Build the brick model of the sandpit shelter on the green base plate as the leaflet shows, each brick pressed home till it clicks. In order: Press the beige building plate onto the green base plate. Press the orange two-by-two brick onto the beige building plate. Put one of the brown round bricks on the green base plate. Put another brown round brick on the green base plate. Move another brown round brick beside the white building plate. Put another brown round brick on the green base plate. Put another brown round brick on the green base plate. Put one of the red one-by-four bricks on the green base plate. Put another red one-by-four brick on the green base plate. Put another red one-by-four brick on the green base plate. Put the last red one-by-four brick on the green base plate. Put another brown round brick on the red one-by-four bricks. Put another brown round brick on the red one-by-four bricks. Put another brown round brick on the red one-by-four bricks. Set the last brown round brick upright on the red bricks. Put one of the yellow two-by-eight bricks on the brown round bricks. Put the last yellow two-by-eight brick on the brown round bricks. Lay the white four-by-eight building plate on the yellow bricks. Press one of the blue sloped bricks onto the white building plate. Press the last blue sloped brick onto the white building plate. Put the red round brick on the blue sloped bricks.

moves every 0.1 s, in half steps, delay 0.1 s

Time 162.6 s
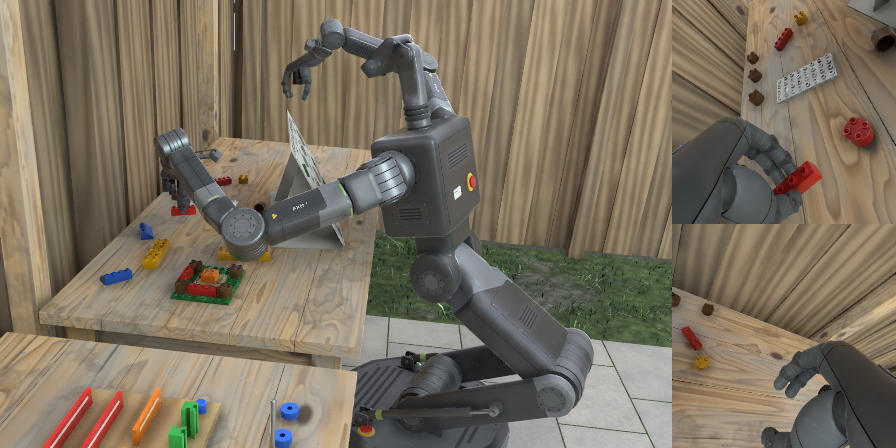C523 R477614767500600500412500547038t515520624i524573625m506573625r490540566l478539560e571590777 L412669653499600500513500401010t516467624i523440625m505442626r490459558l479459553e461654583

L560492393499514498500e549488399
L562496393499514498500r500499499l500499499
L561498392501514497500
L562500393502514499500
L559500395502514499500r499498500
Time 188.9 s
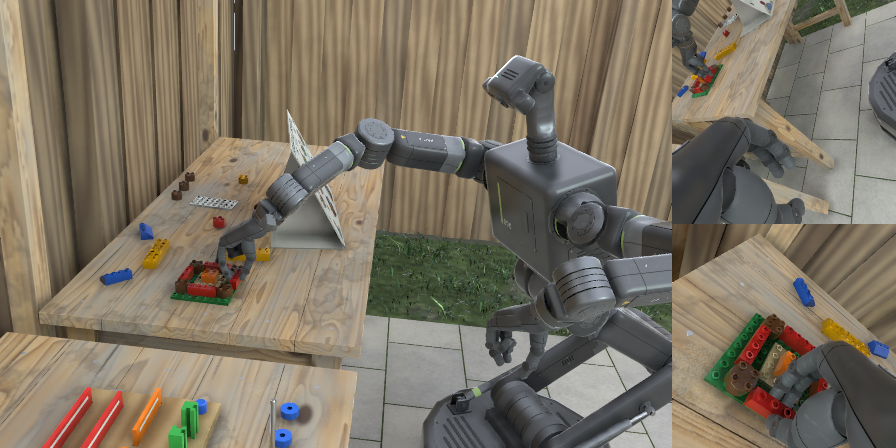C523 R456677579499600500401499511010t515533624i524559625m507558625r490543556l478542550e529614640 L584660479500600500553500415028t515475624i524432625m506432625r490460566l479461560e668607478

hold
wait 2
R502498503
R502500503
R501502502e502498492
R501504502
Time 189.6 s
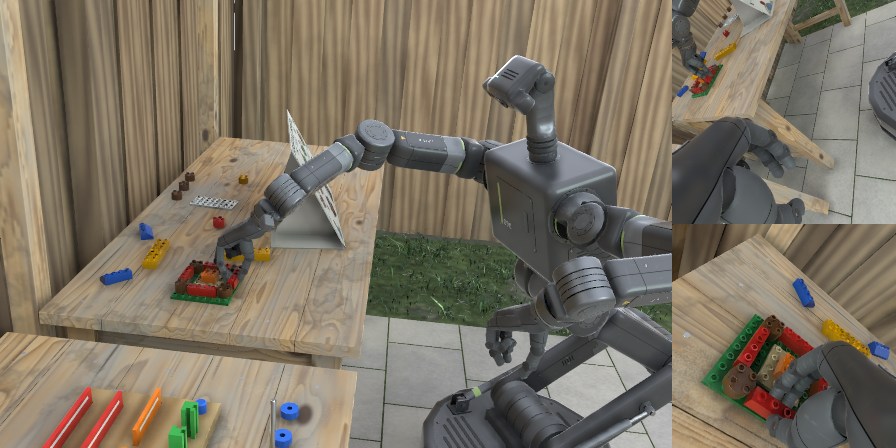C523 R455677579499600500401499511010t515533624i524559625m507558625r490543556l478542550e529615639 L584660479500600500553500415028t515475624i524432625m506432625r490460566l479461560e668607478

R501504502
R502506503
R502512503
R502516503
R501522502
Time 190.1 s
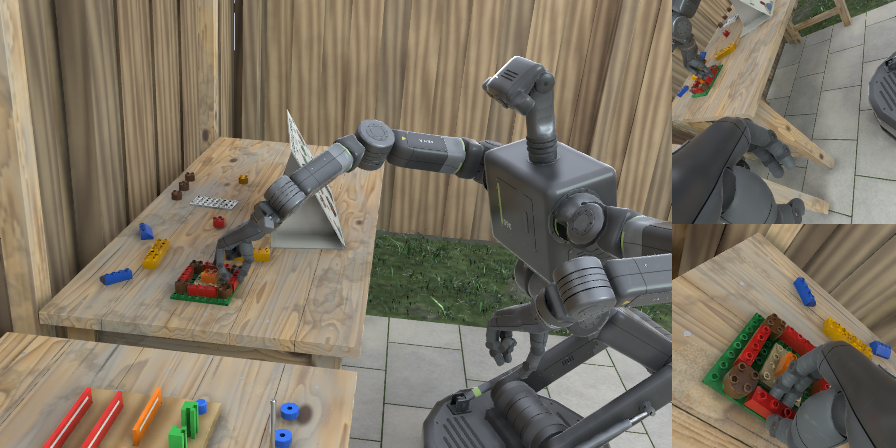C523 R455679579499600499401499511010t515533624i524559625m507558625r490543556l478542550e529614639 L584660479500600500553500415028t515475624i524432625m506432625r490460566l479461560e668607478

R501526502
R502522503
R504522502t503522492m499491496
hold
R504520502502500499500
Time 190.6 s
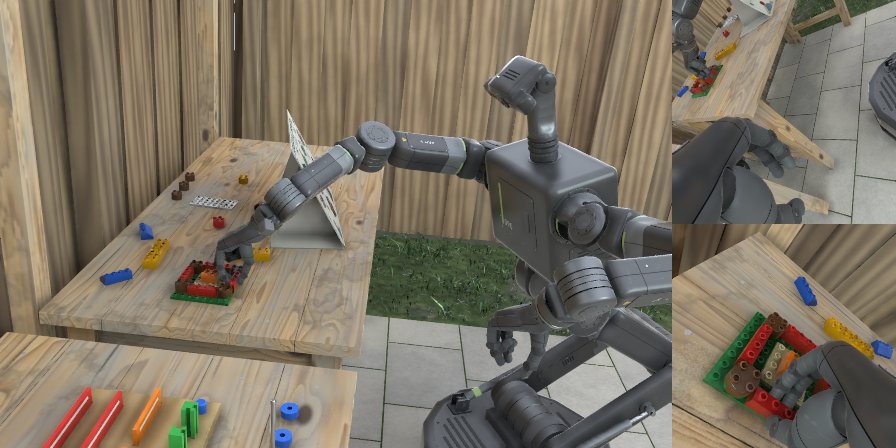C523 R455680579498600499401498511010t515533624i524558625m507557624r490543556l478542550e529616638 L584660479500600500553500415028t515475624i524432625m506432625r490460566l479461560e668607478

hold
hold
R502510503t502517495i499493498m499493498
R502502503t501506498i500498499m500498499
R502500503t500499500i500501500m500501500
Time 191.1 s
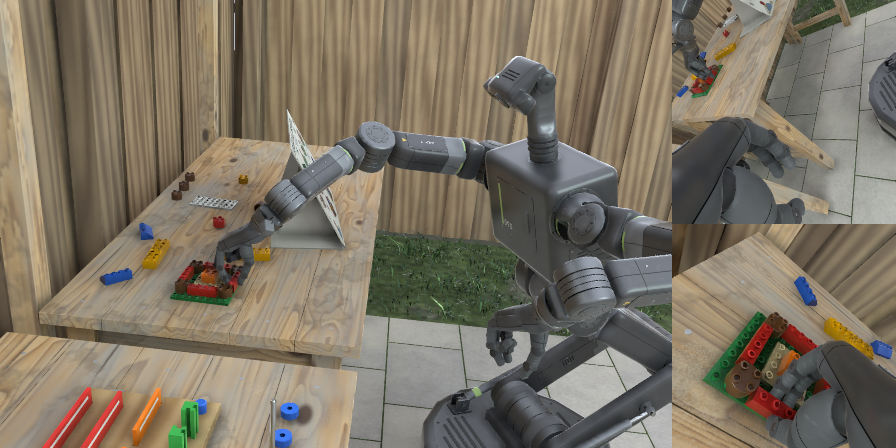C523 R455680579498600499401498511010t515533624i524558625m506558624r490543556l478542550e529616638 L584660479500600500553500415028t515475624i524432625m506432625r490460566l479461560e668607478

R504498502t500499500
R504486502t500499500i500502500m500502500
R504472502t500498500i500503500m500502500
R502448503t500495500i500507500m500507500r500499501l500499501
R502428503t500494500i500507500m500507500r500499502l501497503
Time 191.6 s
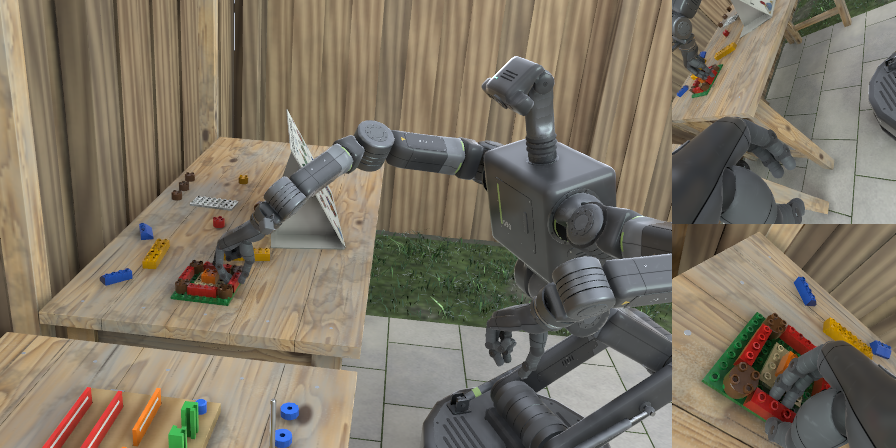C523 R455678579499600500401499511015t515530624i524561625m507560625r490543556l478542550e529614639 L584660479500600500553500415028t515475624i524432625m506432625r490460566l479461560e668607478

R505408504t500497500m500506500r500498506l500499504e510456501
R506394506r500499504l501499503e513448499
R510386506i500501500r500497504l501499505e517446501
R512386509r500499505l501499504e514454501
R515386510l500500504e516456500
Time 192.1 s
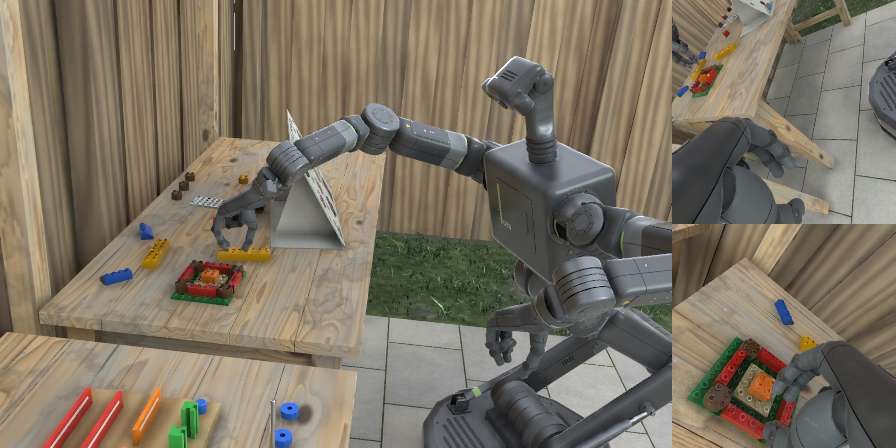C523 R455657580498600500401498511027t515525624i524568625m507568625r490540561l478539555e531604640 L584660479500600500553500415028t515475624i524432625m506432625r490460566l479461560e668607478

R517388513r500501503l500500502e518452499
R524390514
R531392517
R538394521
R544398527499500498500
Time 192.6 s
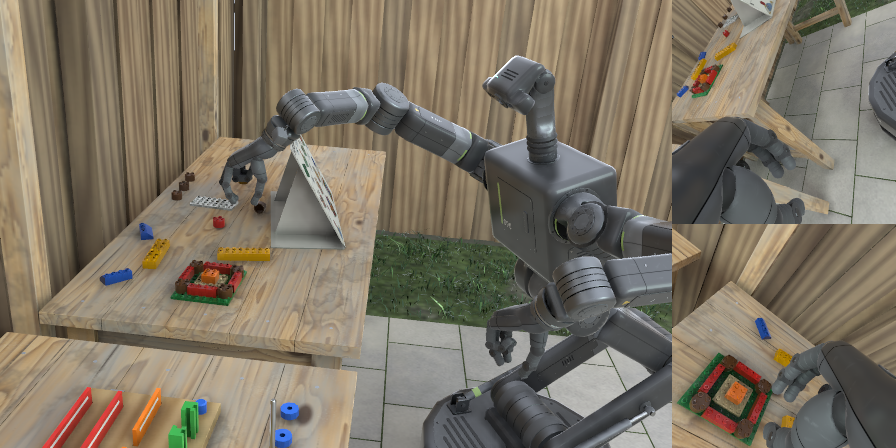C523 R460630582499600500401499511028t515525624i524568625m507568625r490540566l478539559e536591642 L584660479500600500553500415028t515475624i524432625m506432625r490460566l479461560e668607478

R556406532e524446532
R563418535501500497500e529446541
R565440536
R558462531
R536484521
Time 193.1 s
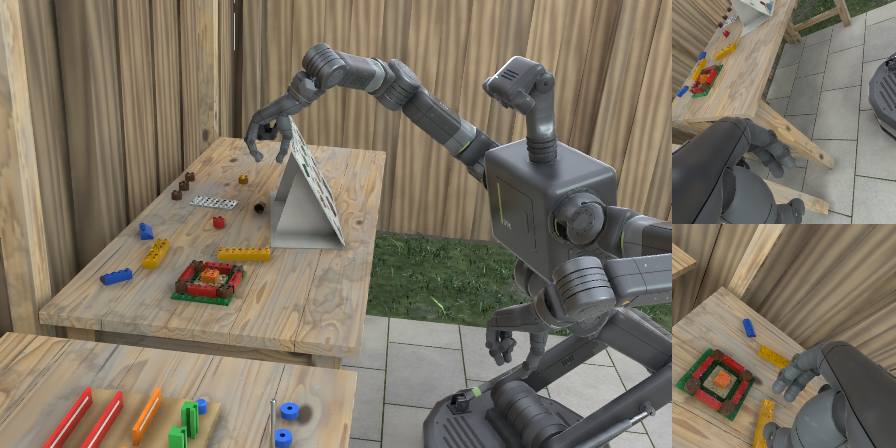C523 R473609589499600500401499511028t515525624i524568625m507568625r490540566l478539559e542579652 L584659479500600500553500415028t515475624i524432625m506432625r490460566l479461560e668607478

R515494510
hold
hold
hold
B500498500
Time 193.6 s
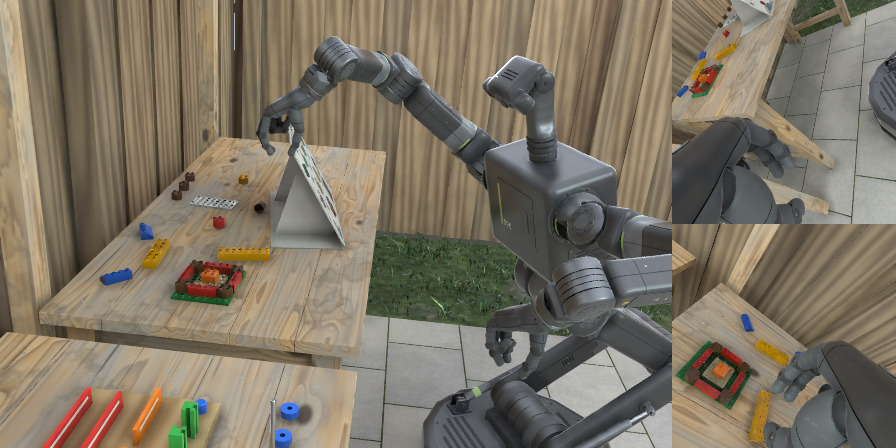C523 R478607591500600500401500511028t515525624i524568625m507568625r490540566l478539559e543577656 L584660479500600500553500415028t515475624i524432625m506432625r490460566l479461560e668607478

B502492500
B504483500
B506473500
B508464499
B510456499
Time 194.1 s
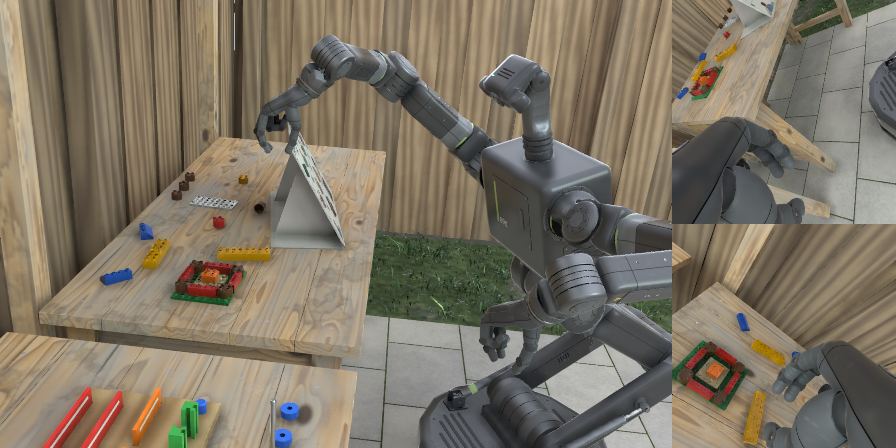C523 R475607596500600500401500511028t515525624i524568625m507568625r490540566l478539559e540577661 L581660484500600500553500415028t515475624i524432625m506432625r490460566l479461560e665607483

B511450499
B513443499
B514438499
B515433499
B516430499
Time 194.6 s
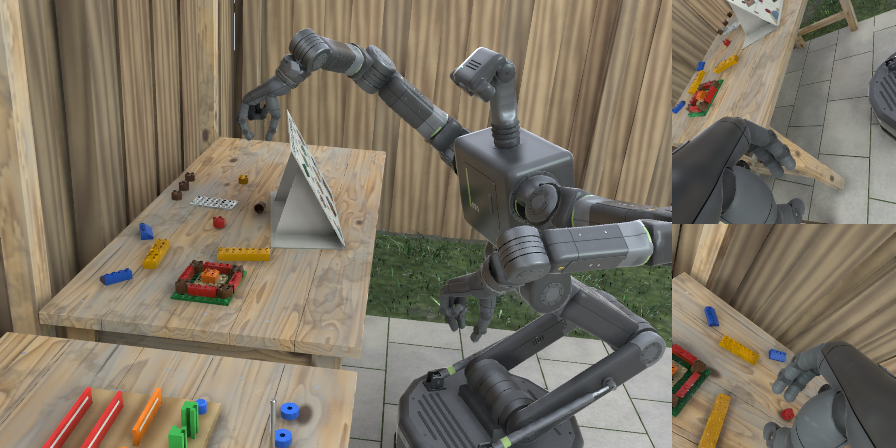C523 R462607620500600500401500511028t515525624i524568625m507568625r490540566l478539559e527577685 L567660508500600500553500415028t515475624i524432625m506432625r490460566l479461560e651607506

B516428498
B516427498
B516428499
B516430499
B516432499
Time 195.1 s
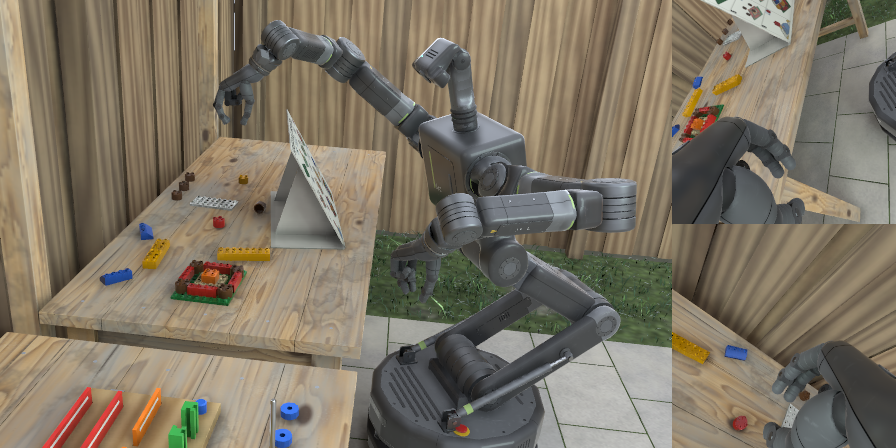C523 R443607655500600500401500512028t515525624i524568625m507568625r490540566l478539559e509577718 L548660542500600500552500415028t515475624i524432625m506432625r490460566l479461560e632607539

B514437499
B513441499
B511448499
B510455499
B509463499
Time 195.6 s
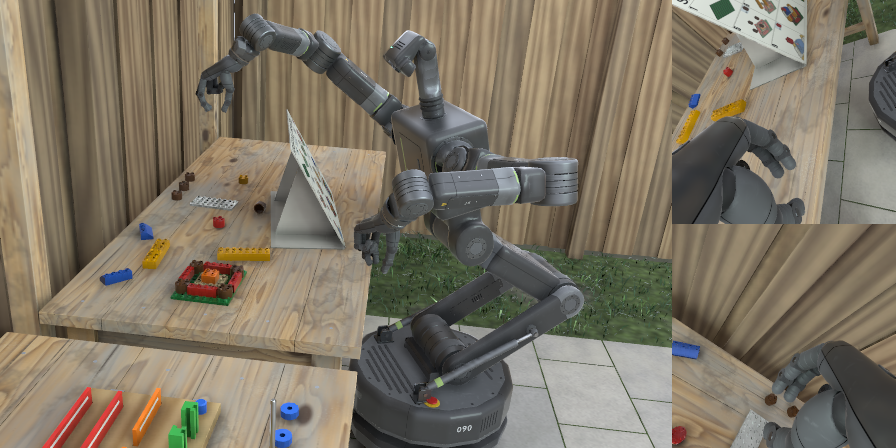C523 R427607684500600500401500512028t515525624i524568625m507568625r490540566l478539559e493577747 L532660570500600500552500415028t515475624i524432625m506432625r490460566l479461560e616607567

B507471499
B505480500
B502490500
hold
hold
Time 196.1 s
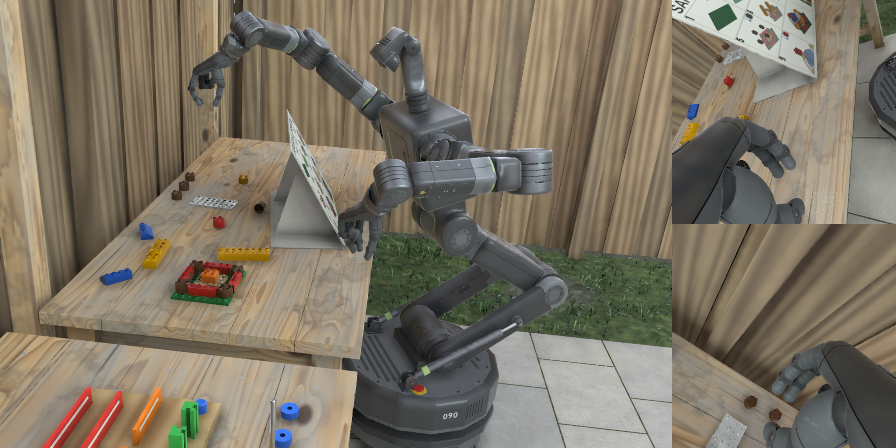C523 R420607696500600500401500512028t515525624i524568625m507568625r490540566l478539559e486577759 L525659583500600500552500415028t515475624i524432625m506432625r490460566l479461560e609607579

hold
hold
hold
hold
hold
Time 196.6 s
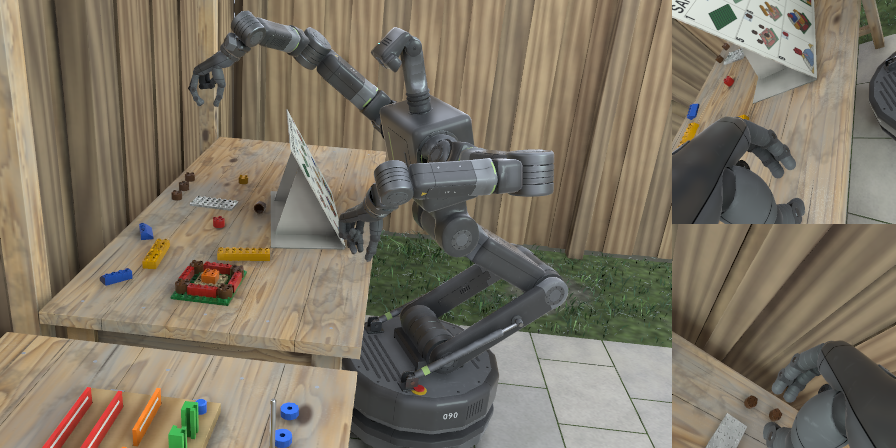C523 R420607695500600500401500512028t515525624i524568625m507568625r490540566l478539559e486577759 L525660582500600500552500415028t515475624i524432625m506432625r490460566l479461560e609607579

hold
R495492508500494500500t500496500i500504500m500504500
R487486513500486500500t500491500i500510500m500510500
R477488520500476500500t500487500i500513500m500513500
R474498522498470501500
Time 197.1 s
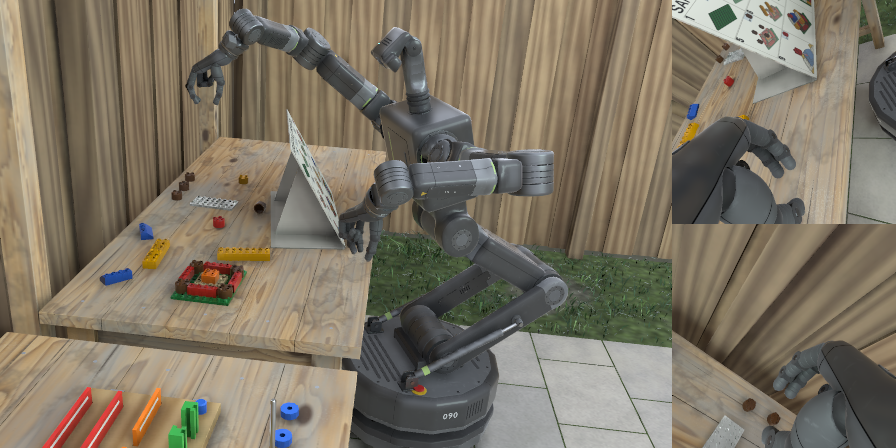C523 R419606697500600500400500506040t515519624i524575625m507575625r490540566l478539559e486577760 L525660582500600500552500415028t515475624i524432625m506432625r490460566l479461560e609607579

R467508527498464501500
R465518528500462500500
R463526529500460500500
R463532529500460500500
R463540529498460501500
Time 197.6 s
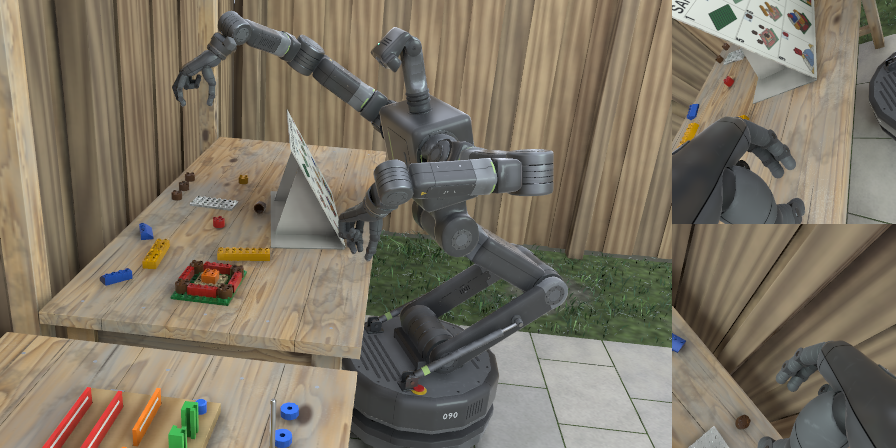C523 R410610702500600500403500476055t515512624i524582625m507582625r490540566l478539559e482583767 L525660582500600500552500415028t515475624i524432625m506432625r490460566l479461560e609607579

R462548530500460500500e481540523
R463560529500460500500
R463570529500460500500
R465588528498460501500
R465598528498462501500
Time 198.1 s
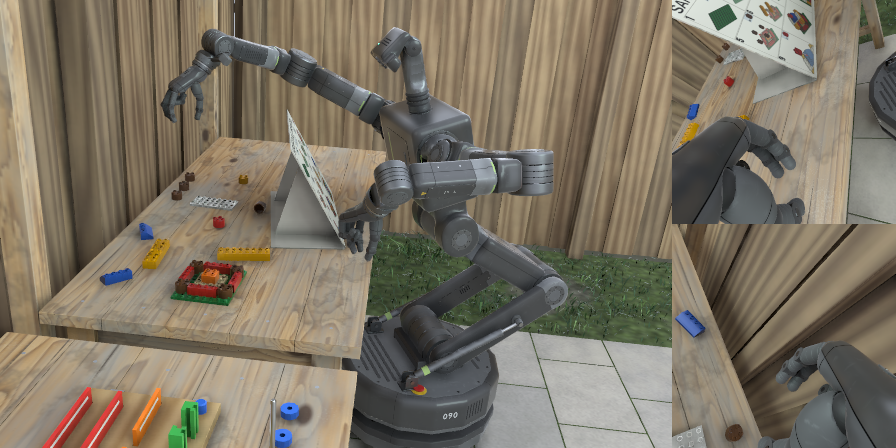C523 R401624709500600500416500445055t515512624i524582625m507582625r490540566l478539559e477594774 L525660582500600500552500415028t515475624i524432625m506432625r490460566l479461560e609607579

R469608523500466500500
R475610520500472500500e481564504
R481614516500480500500e487560505
R487612513500484500500e492558507
R493608509500490500500e491556505
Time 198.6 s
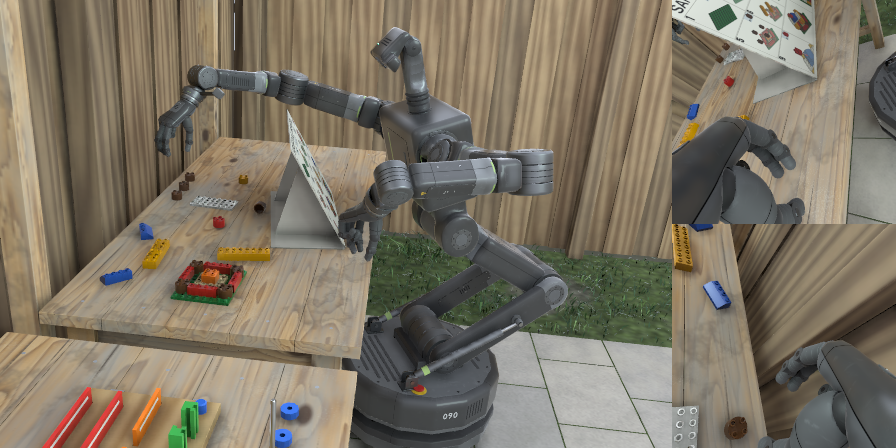C523 R394650713500600500432500427055t515512624i524582625m507582625r490540566l478539559e472610777 L525660582500600500552500415028t515475624i524432625m506432625r490460566l479461560e609607579

R497596507500494500500e493550504
R498576504e496540500
R499552503498498501500e498528501
R501526502
hold
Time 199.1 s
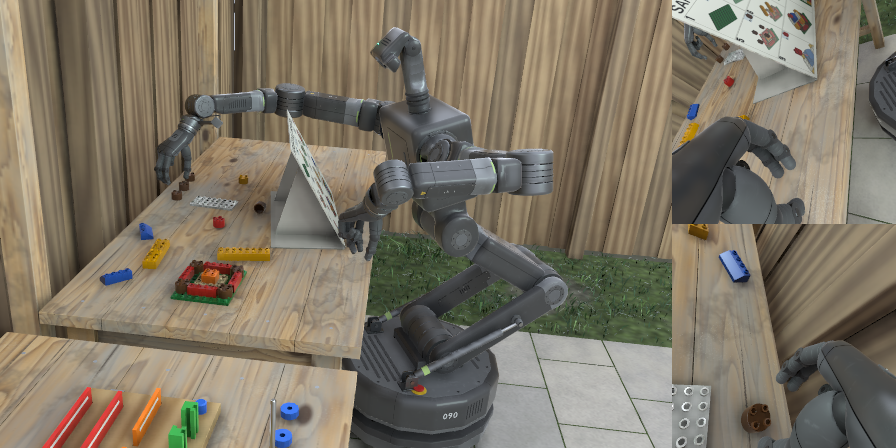C523 R393670714500600500435500424055t515512624i524582625m507582625r490540566l478539559e471621778 L525660582500600500552500415028t515475624i524432625m506432625r490460566l479461560e609607579

hold
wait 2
R502518503t500504500i500497500m500498500
R502538503t500507500i500495500m500496500
R502548503t500506500i500495500
R501540502t500504500i500495500m500496500
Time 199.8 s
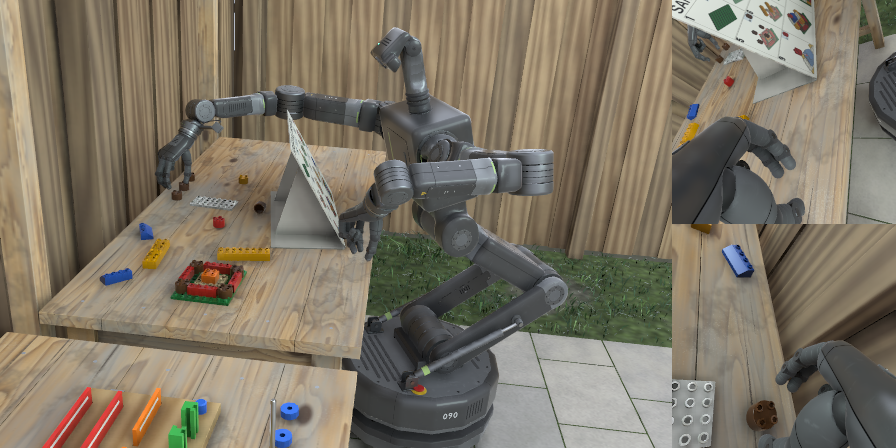C523 R393674714500600500435500424049t515515624i524579625m507580625r490540566l478539559e471623779 L525660582500600500552500415028t515475624i524432625m506432625r490460566l479461560e609607579

R501526502t500504500i500496500m500496500
R501516502i500496500m500496500
Rt500504500i500496500m500496500
Rt500504500i500496500m500496500
Rt500504500i500496500m500496500
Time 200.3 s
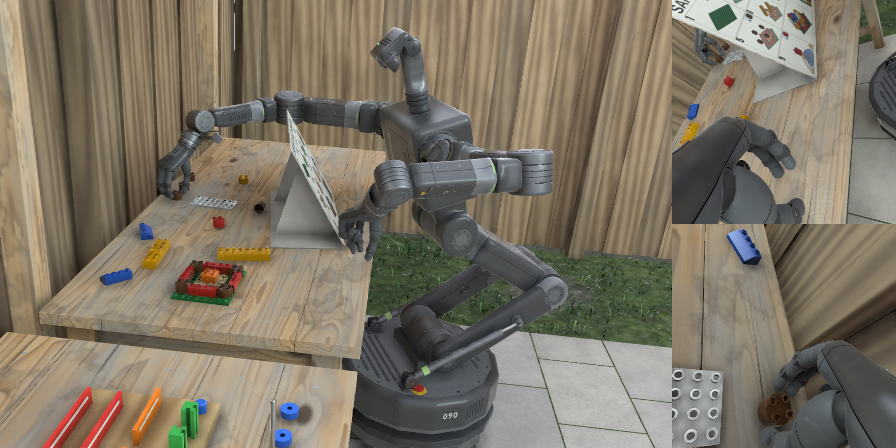C523 R393681714500600500435500424037t515521624i524572625m507574625r490540566l478539559e471627778 L525660582500600500552500415028t515475624i524432625m506432625r490460566l479461560e609607579

Rt500504500i500496500m500496500
Rt500504500i500496500m500496501
Rt500504500i500496500m500496501
Rt500499500i500501500m500496500
R504494502t500504499i499498500m500498499
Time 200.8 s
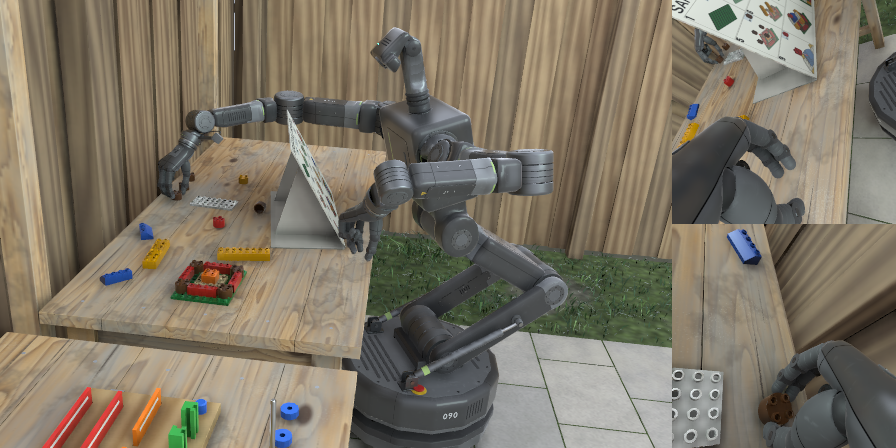C523 R393681714500600500435500424027t515525625i524567625m507568626r490540566l478539559e471627778 L525660582500600500552500415028t515475624i524432625m506432625r490460566l479461560e609607579

R504478502t501514496i499494498m500495497r500500498l501501498
R502456503t502520495i499491498m499493497r500500497
R501426502t502518495r500500497l501500497
R503406501r500500497l501500498e504454495
R505392501t501516496r500500497l500500498e501444490
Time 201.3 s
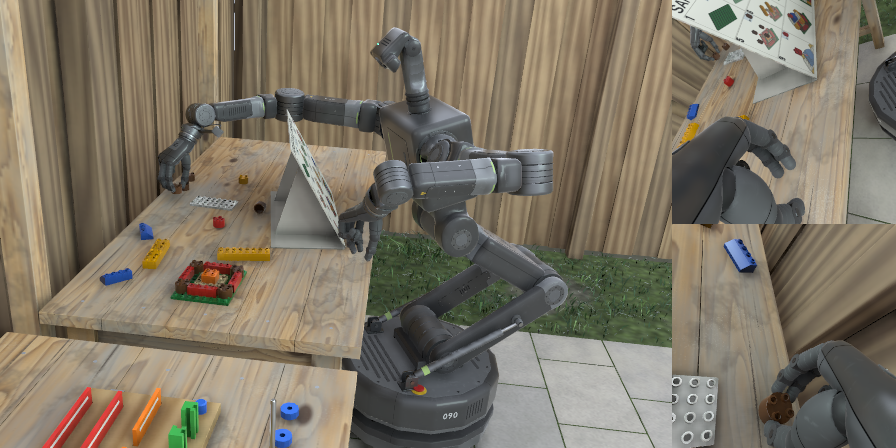C523 R393674714500600500435500424024t515527624i524567625m506567625r490540563l479540557e471624779 L525660582500600500552500415028t515475624i524432625m506432625r490460566l479461560e609607579

R507384503r500500497l500500498
R510382506
R513380506r500501497l500501498
R516378507
R520380507r500501497l500501498e510442482
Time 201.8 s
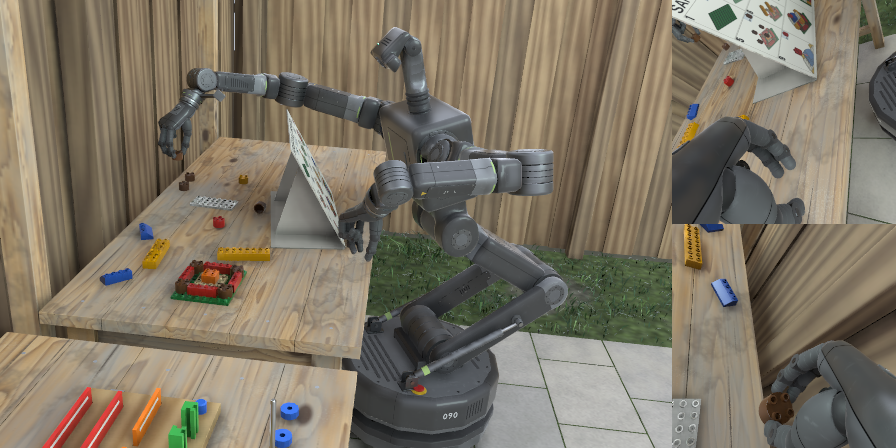C523 R395647715500600500435500424024t515528624i524567625m506567625r490540559l479540554e472611778 L525660582500600500552500415028t515475624i524432625m506432625r490460566l479461560e609607579

R526382508e515438486
R529384510
R538384513r499501499l500501499
R544388516
R556394520
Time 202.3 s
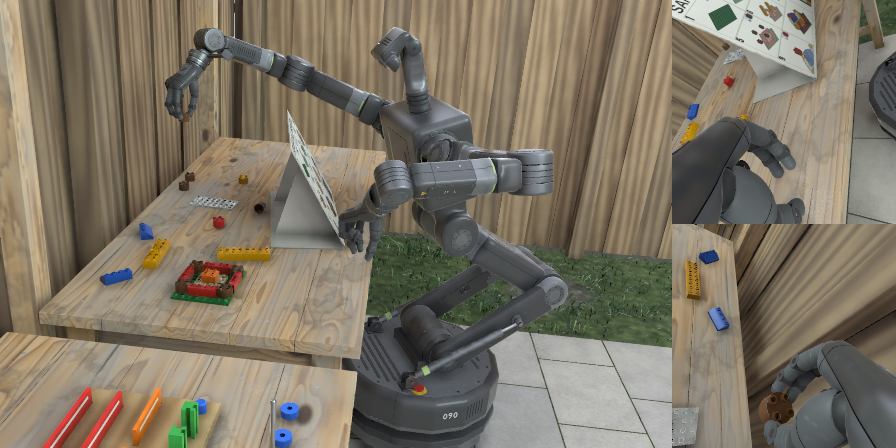C523 R401619716500600500435500424024t515528624i524567625m506567625r490542557l478541552e476597775 L525660582500600500552500415028t515475624i524432625m506432625r490460566l479461560e609607579

R564406522
R567430523
R561454520502500499500t501517495i498490497m500492497r500501500e525476539
R539478514t502519494i498489497m500491497
R517490506t502521494m500490497
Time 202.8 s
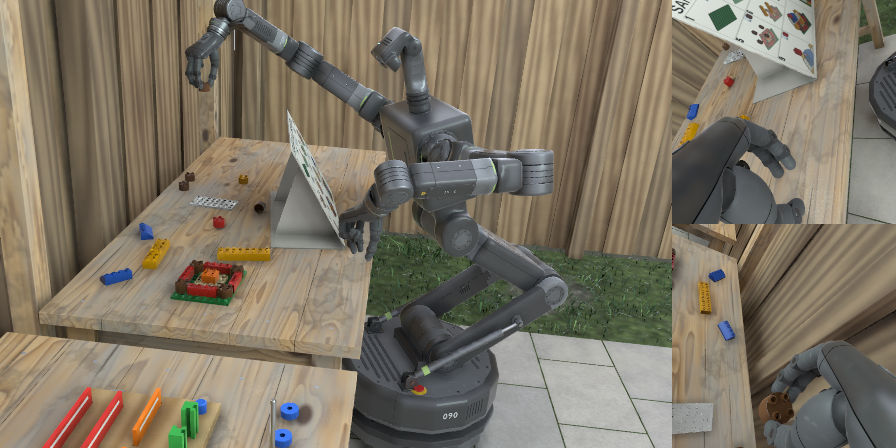C523 R415599720500600500435500424024t515528624i524567625m506567625r490542556l478542551e482588783 L525660582500600500552500415028t515475624i524432625m506432625r490460566l479461560e609607579

hold
hold
hold
B500502500
B499507500
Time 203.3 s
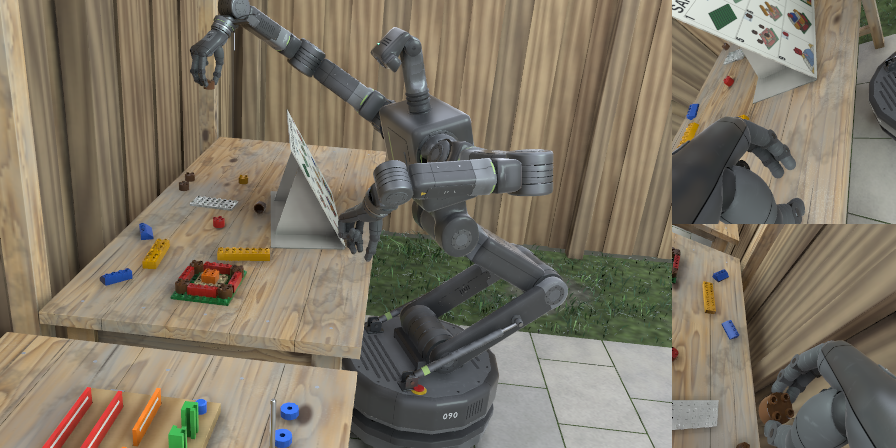C523 R417598721500600501435501424024t515528624i524567625m506567625r490543556l478542551e483587784 L525660582500600500552500415028t515475624i524432625m506432625r490460566l479461560e609607579

B497515500
B496523500
R505496497 B495532500
B494539499
B492546499
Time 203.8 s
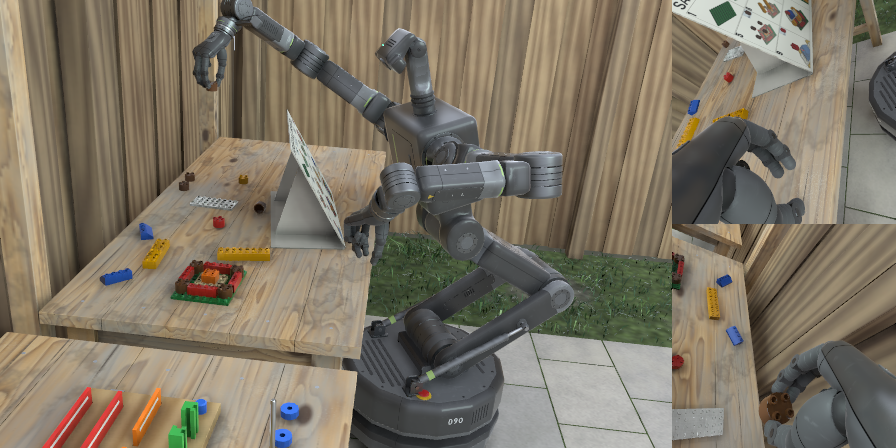C523 R421598714500600500435500424024t515528624i524567625m506567625r490543556l478542551e487587776 L529659575500600500552500415028t515475624i524432625m506432625r490460566l479461560e613607571

B491551499
B490557500
B490562500
B489566500
B489568499
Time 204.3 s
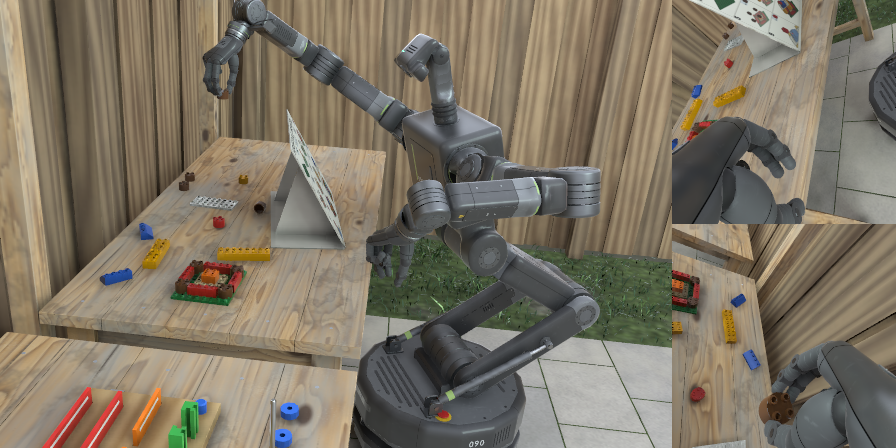C523 R432598689500600500435500424024t515528624i524567625m506567625r490543556l478542551e499587752 L540659550500600500552500414028t515475624i524432625m506432625r490460566l479461560e624607547

B488571499
B488571499
B488572500
B489570499
B489568499
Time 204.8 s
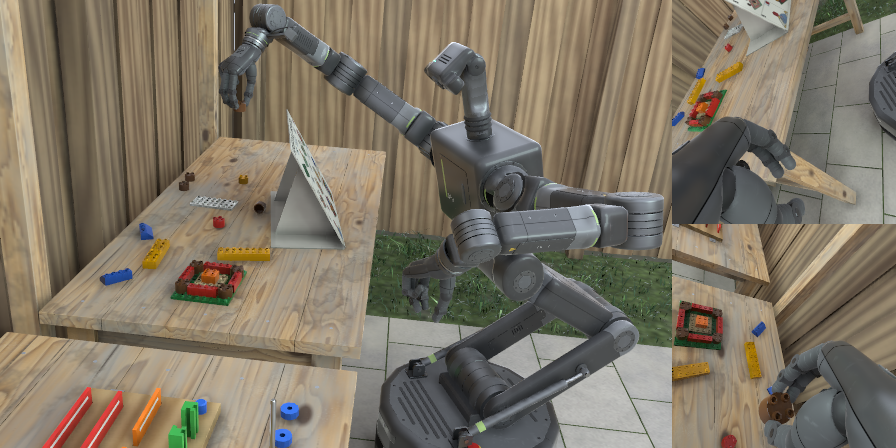C523 R448598656500600501435501424024t515528624i524567625m506567625r490543556l478542551e514587719 L556660517500600500552500414028t515475624i524432625m506432625r490460566l479461560e639607514

B489566499
B489563500
B490558500
B491552500
B492546500
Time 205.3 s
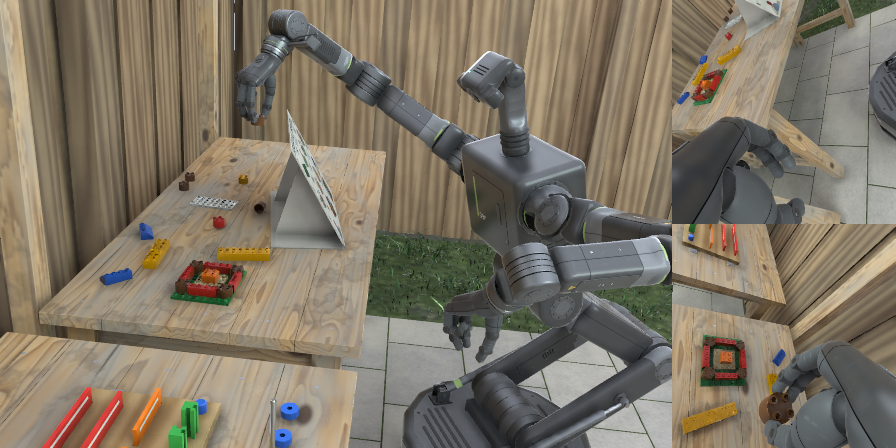C523 R463598626500600501435501424024t515528624i524567625m506567625r490543556l478542551e529587689 L570660487500600500551500414028t515475624i524432625m506432625r490460566l479461560e653607484

B494540499
B495533499
B496525500
B497516500
R503498505498500501500 B499508500
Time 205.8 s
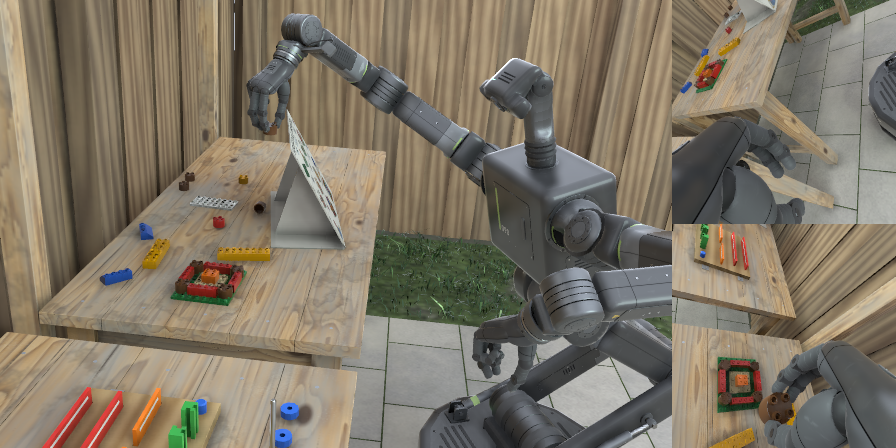C523 R471598609500600501435501424024t515528624i524567625m506567625r490543556l478542551e537588672 L578660469500600500551500414028t515475624i524432625m506432625r490460566l479461560e661607466

R501498506
hold
hold
hold
hold
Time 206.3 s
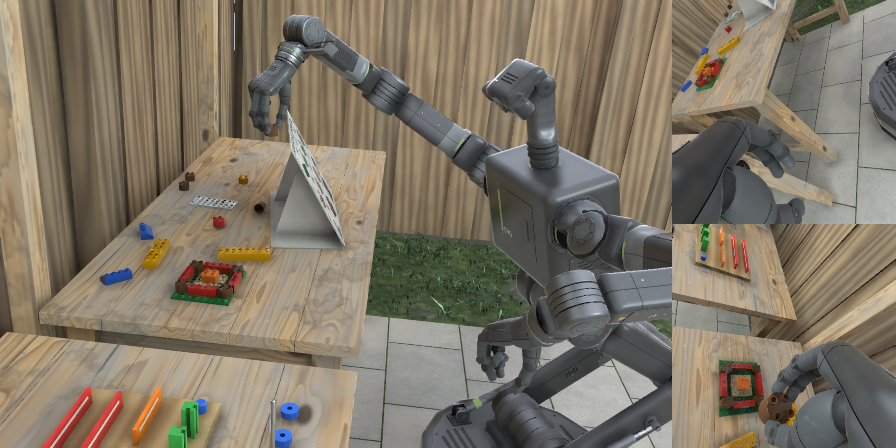C523 R471598608500600500435500424024t515528624i524567625m506567625r490543556l478542551e538588670 L578660468500600500551500414028t515475624i524432625m506432625r490460566l479461560e662607464

hold
hold
R498492501500506500500
R496486498500514500500
R494484494500524500500t501520493i498488496
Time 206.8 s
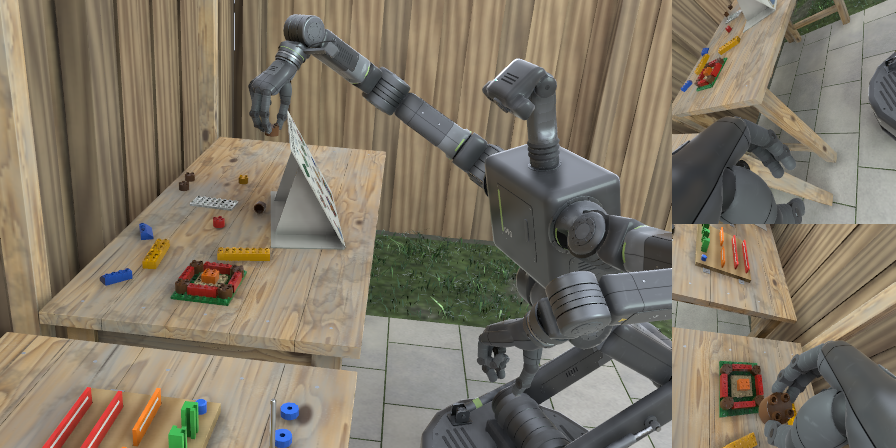C523 R471598607500600500434500425024t515528624i524567625m506567625r490543556l478542551e538587670 L579660467500600500551500414028t515475624i524432625m506432625r490460566l479461560e662607464

R491488493500532500500
R489494490500536500500
R487498489498540501500
R487504489499540503500
R487508489501540502500
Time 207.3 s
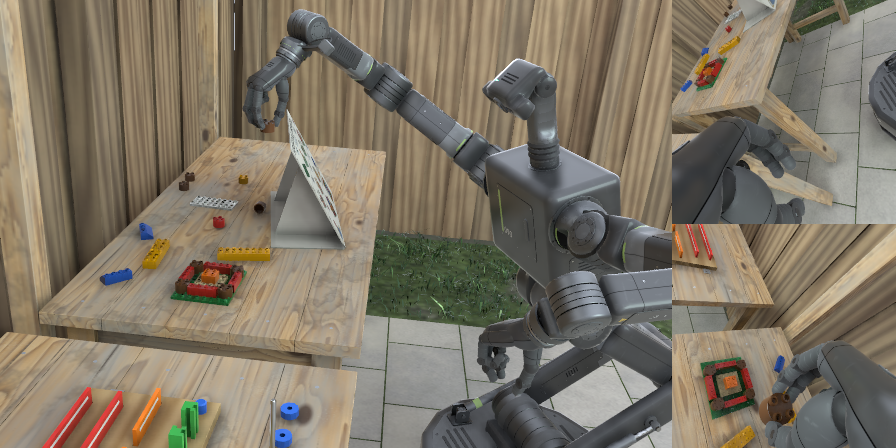C523 R469596605500600500417500444024t514527624i523566625m506566625r490543556l478542551e539584666 L579660467500600500551500414028t515475624i524432625m506432625r490460566l479461560e662607464

R488510488500540500500e504484475
R488512488500542500500
R487516489500542500500
R487520489500542500500
R487524489500540500500
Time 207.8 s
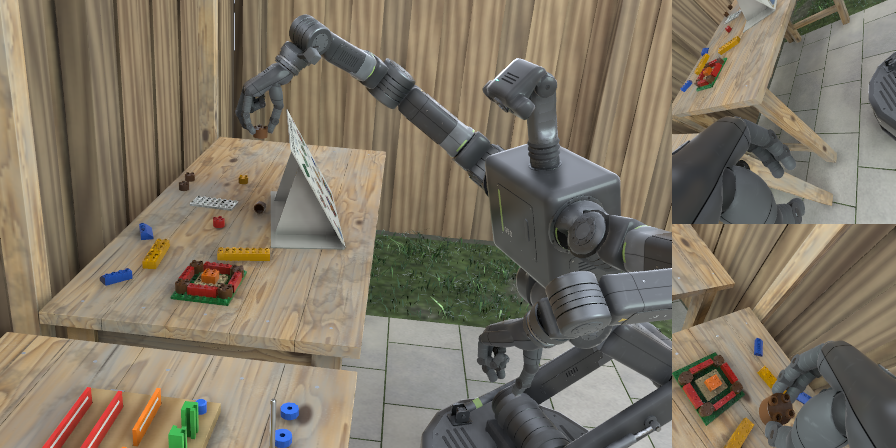C523 R465599601500600500403500476024t514527624i523566625m506566625r490543556l478542551e539581660 L579660467500600500551500414028t515475624i524432625m506432625r490460566l479461560e662607464

R487526489500540500500
R487530489500540500500
R487534489501540502500
R488540488501542502500t503521494i499489497e496506458
R488546488500542500500e497508455
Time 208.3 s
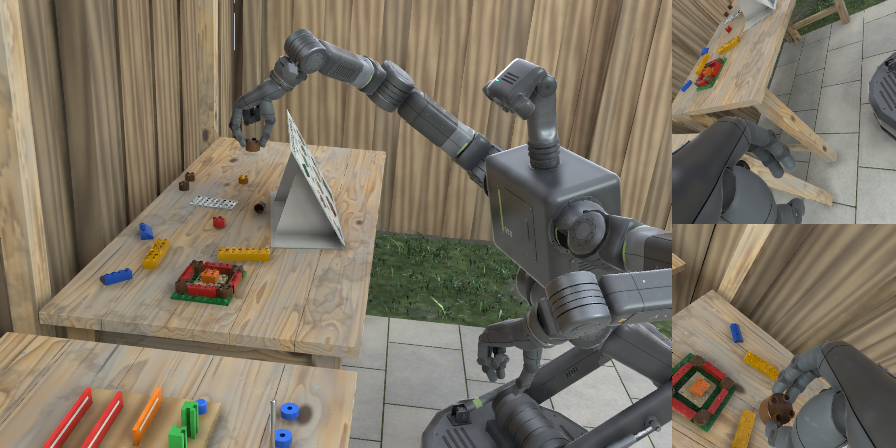C523 R462606598500600500400500509024t514527624i523566625m506566625r490543556l478542551e538581652 L579660467500600500551500414028t515475624i524432625m506432625r490460566l479461560e662607464

R488552488500540500500
R487560489500540500500
R487570489500540500500
R487580489500542500500
R488594488500540500500
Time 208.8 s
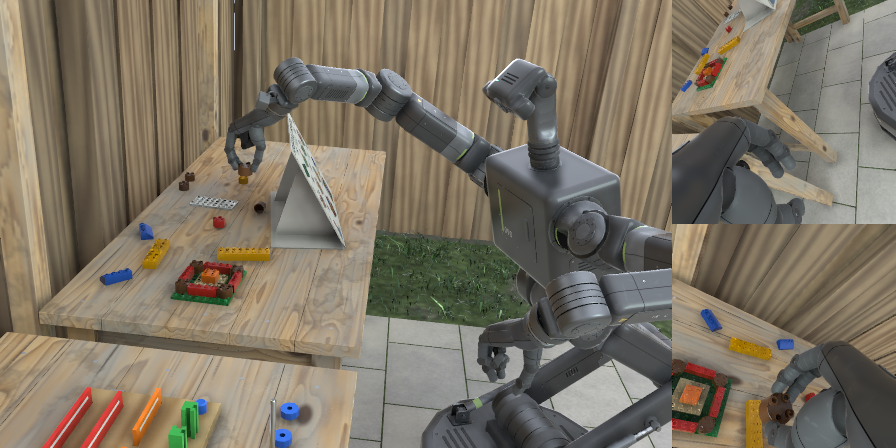C523 R458620595500600500409500542024t514527624i524566625m506566625r490543556l478542551e535586641 L579660467500600500551500414028t515475624i524432625m506432625r490460566l479461560e662607464

R489606490500536500500e481552456
R490616492498530501500e482552466
R492614495498526501500
R496618498500520500500
R496612498500514500500
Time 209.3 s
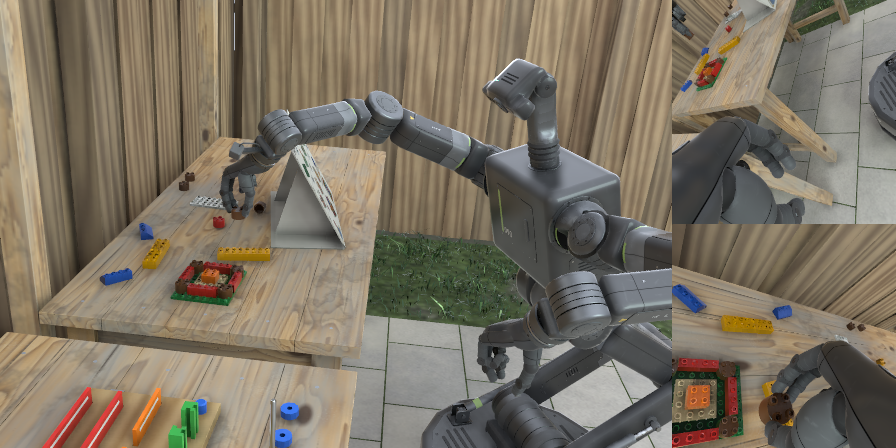C523 R455646592500600500425500566024t514527624i524566625m506566625r490543556l478542551e531597632 L579660467500600500551500414028t515475624i524432625m506432625r490460566l479461560e662607464

R499600498500508500500
R500584500
R501558502
R502538503
R502516503
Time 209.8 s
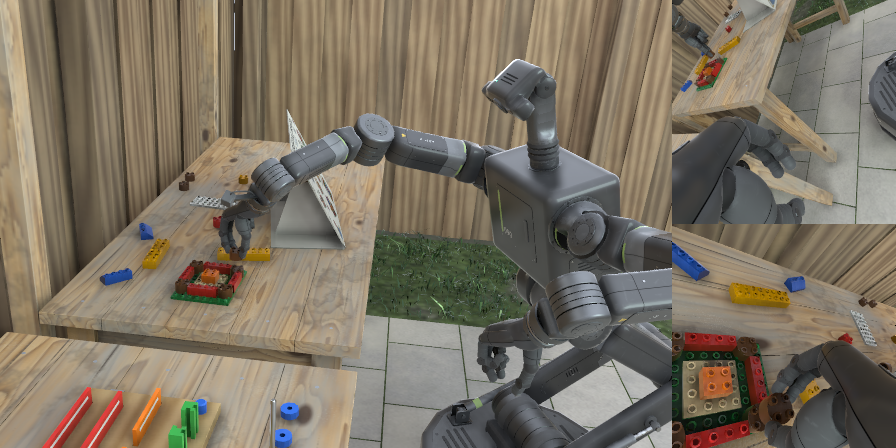C523 R454669591500600500430500572024t514527624i524566625m506566625r490543556l478542551e527610630 L579660467500600500551500414028t515475624i524432625m506432625r490460566l479461560e662607464

R502504503
hold
hold
R504502502498502504500
R505508501496504505500
R504508502496502505500
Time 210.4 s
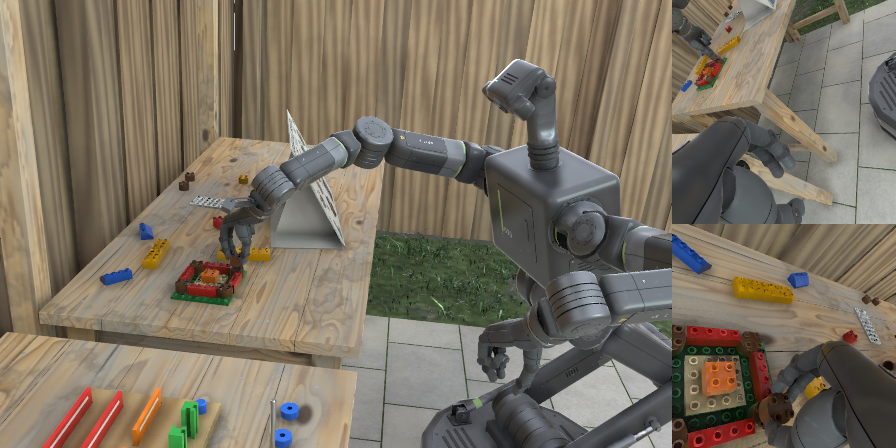C523 R455672591500600500430500572024t514527624i524566625m506566625r490543556l478542551e527611631 L579660467500600500551500414028t515475624i524432625m506432625r490460566l479461560e662607464

R502508503
R502506503
R502508503
R501512502
R501518502t503522493i498488496m500490496
